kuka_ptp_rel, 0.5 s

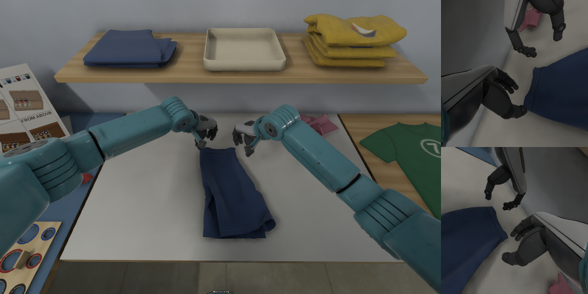R joints 46 17 -45 81 32 -64 12, 572 -76 82, 1 1 -100, 87 49 2, 42, tips 15 18 124, 21 75 126, 4 75 125. L joints 68 16 -78 66 49 -48 17, 606 52 74, 5 8 -100, -81 59 1, 42, tips 15 -18 124, 21 -75 125, 4 -75 125. Torso joints 353. Base. Head 0 50. Camera 130 0 605, 65 0 -76, 0 -100 0

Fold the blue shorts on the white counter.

R: PTP_REL {A1 5.27, A2 -9.79, A3 -1.17, A4 -18.79, A5 -2.58, A6 5.53, A7 -0.24}
R: GRIP(42.4)
L: PTP_REL {A1 -2.06, A2 -1.42, A3 2.13, A4 -4.22, A5 -2.23, A6 0.24, A7 7.39}
L: GRIP(42.4)
